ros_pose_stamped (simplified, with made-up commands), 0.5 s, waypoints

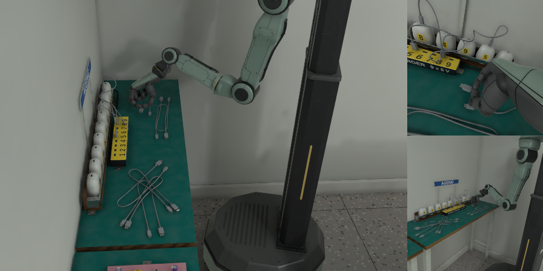R 597 -14 29, -4 29 -96, 100 4 -3, 0, tips 23 46 129, 26 63 131, 8 54 76, -13 51 68. Base. Camera 91 1732 1114, 11 -82 -56, -99 -16 4
pose: {position: {x: 0.5965, y: -0.0135, z: 0.0291}, orientation: {x: -0.686, y: -0.712, z: -0.091, w: 0.117}}
gripper: {position: 0.0000}
thumb: {thumb_x: 0.0226, thumb_y: 0.0456, thumb_z: 0.1286}
index: {index_x: 0.0259, index_y: 0.0631, index_z: 0.1306}
middle: {middle_x: 0.0083, middle_y: 0.0536, middle_z: 0.0762}
ring: {ring_x: -0.0135, ring_y: 0.0506, ring_z: 0.0683}
base: {forward: 0.0000, left: 0.0000, turn_left: 0.000}

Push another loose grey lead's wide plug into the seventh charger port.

pose: {position: {x: 0.6046, y: 0.0167, z: 0.0662}, orientation: {x: -0.573, y: -0.812, z: -0.097, w: -0.058}}
thumb: {thumb_x: 0.0233, thumb_y: 0.0545, thumb_z: 0.1237}
index: {index_x: 0.0270, index_y: 0.0545, index_z: 0.1255}
middle: {middle_x: 0.0083, middle_y: 0.0537, middle_z: 0.0759}
ring: {ring_x: -0.0135, ring_y: 0.0514, ring_z: 0.0676}
base: {forward: 0.0002, left: 0.0000, turn_left: 0.000}
